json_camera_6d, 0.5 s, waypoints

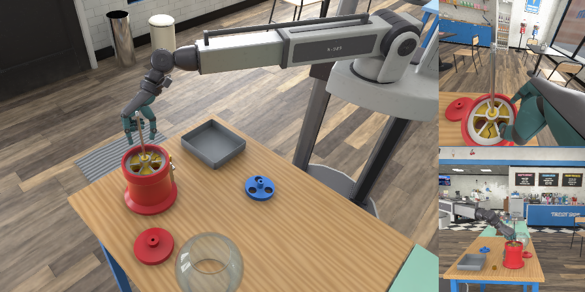R -230 -24 925, 15 94 29, -92 24 -30, 25, tips 15 17 122, 15 77 123, 6 36 87, -9 31 78, -18 32 70. Base. Camera 835, 3 -73 -68
{"arm": {"position": [-0.230, -0.024, 0.925], "rotation": [0.355, 0.221, -0.908, -0.923, 0.241, -0.301], "gripper": 0.025, "thumb": [0.015, 0.017, 0.122], "index": [0.015, 0.077, 0.123], "middle": [0.006, 0.036, 0.087], "ring": [-0.009, 0.031, 0.078], "little": [-0.018, 0.032, 0.070]}, "base": [0.000, 0.000, 0.000]}

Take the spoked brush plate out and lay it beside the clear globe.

{"arm": {"position": [-0.215, 0.027, 0.920], "rotation": [0.355, 0.221, -0.908, -0.923, 0.241, -0.301], "gripper": 0.019, "thumb": [0.015, 0.022, 0.122], "index": [0.015, 0.072, 0.123], "middle": [0.007, 0.037, 0.087], "ring": [-0.009, 0.032, 0.077], "little": [-0.018, 0.032, 0.071]}, "base": [0.000, 0.000, 0.000]}
